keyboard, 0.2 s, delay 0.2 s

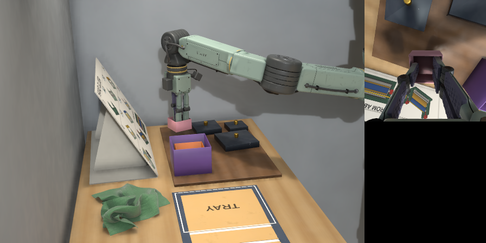R -30 528 1491, 0 100 0, 49 0 -87, 29. Base. Camera 620, -1 34 94, 100 4 0

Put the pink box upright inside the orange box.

> d7 r17 s45 e5
